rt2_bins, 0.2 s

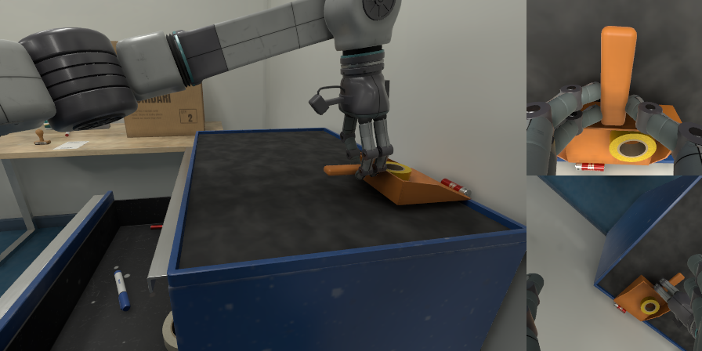R 526 -113 1261, 0 0 -100, 0 100 0, 126, tips 0 -75 146, 12 74 147, -12 74 147. L 706 34 1011, 13 -10 -99, 71 71 2, 17, tips 0 17 145, 12 -17 147, -12 -17 146. Camera 262 -63 1159, 77 52 -37, 56 -83 1

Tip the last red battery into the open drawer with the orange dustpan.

0 128 128 128 128 128 128 0 128 128 128 128 128 128 128 128 128 128 128 128 128 128 128 250 128 128 128 128 128 128 128 128 128
